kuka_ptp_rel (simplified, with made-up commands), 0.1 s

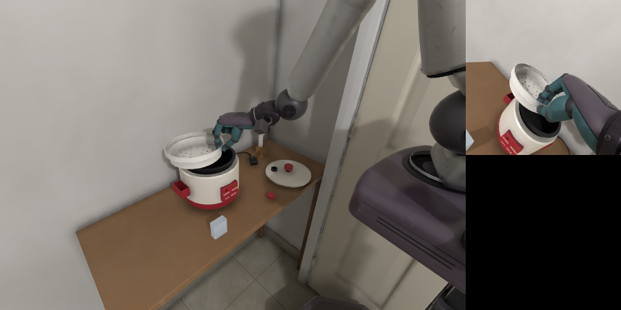R joints -30 32 -5 126 -13 -38 9, 493 253 1068, 32 22 -92, 77 50 39, 0, tips 14 39 124, 23 51 125, 6 54 126, -10 43 56, -22 41 51. Torso joints 826. Camera -24 537 1401, 72 -45 -53, -54 -84 -1

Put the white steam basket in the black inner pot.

PTP_REL {A1 0.37, A2 0.83, A3 -0.67, A4 -0.34, A5 0.90, A6 -0.41, A7 -0.24}
